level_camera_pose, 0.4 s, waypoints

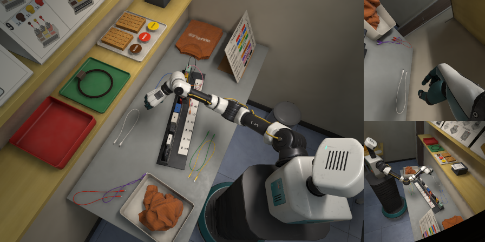R -145 1082 633, -42 90 14, -69 -21 -69, 6, tips 15 32 124, 15 61 125, 7 44 74, -9 40 66, -21 39 59. Base. Camera 1352, 2 89 45, 100 -2 0
R464771408458590514431479431006t500500500i500500500m500500500r500500500l500500500 B500500500

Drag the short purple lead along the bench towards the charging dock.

R464771409458590514431479431006m500500499l500500499 B509512510
